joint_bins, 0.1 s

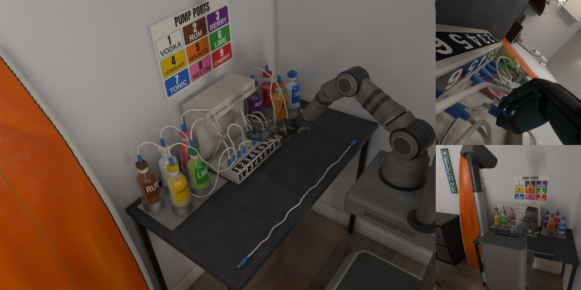R joints 13 57 7 93 -64 -68 -55, 642 87 140, 97 19 -14, -17 98 12, 8, tips 11 28 104, 21 48 106, 6 48 106. Torso joints 577. Base. Camera -150 1048 1072, 56 -55 -62, -75 -65 -11

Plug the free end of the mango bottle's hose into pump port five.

128 128 128 128 128 128 128 0 128 128 128 128 128 128 128 128 128 128 128 128 128
